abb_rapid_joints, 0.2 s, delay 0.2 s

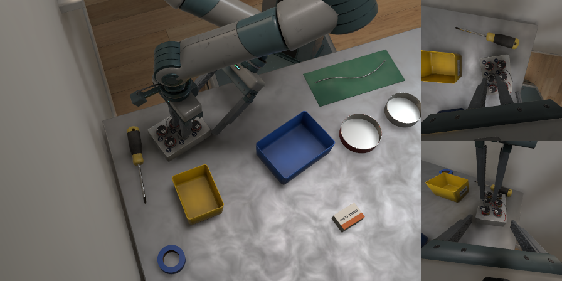R joints 90 -7 -119 101 -131 101 140, 611 46 834, 71 -33 -62, -42 -91 0, 112. L joints 104 9 -123 75 -67 65 33, 687 33 869, 0 0 -100, -40 -91 0, 27. Torso joints 660. Camera 1130 403 1913, -38 -25 -89, -51 86 -2
T_ROB_R: MoveAbsJ [89.8,-7.0,-118.7,101.2,-131.4,101.3,140.1], vmax, fine, tool0;
T_ROB_R: g_MoveTo 112.0;
T_ROB_L: MoveAbsJ [103.8,8.9,-122.7,75.2,-67.1,65.3,33.4], vmax, fine, tool0;
T_ROB_L: g_MoveTo 26.6;
Set_torso [660.4];

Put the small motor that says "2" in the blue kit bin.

T_ROB_R: MoveAbsJ [89.2,-5.9,-119.7,99.5,-132.9,99.0,138.8], vmax, fine, tool0;
